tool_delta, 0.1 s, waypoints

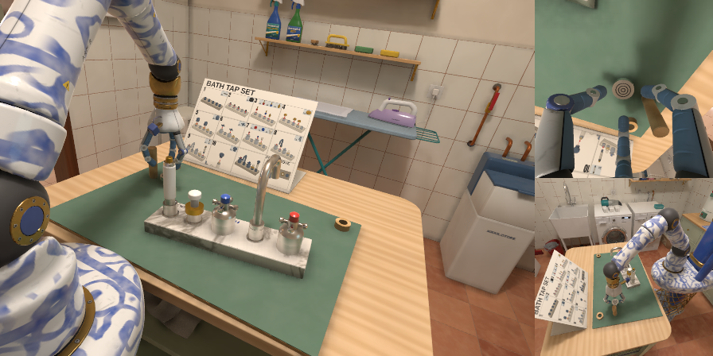R -235 352 759, 0 100 -1, -85 1 52, 56, tips 0 -36 146, 31 18 147, -31 18 147. Base. Camera 440, 6 44 90, 99 -13 0

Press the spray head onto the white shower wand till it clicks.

R498500502499499500499t500500500i500500500m500500500
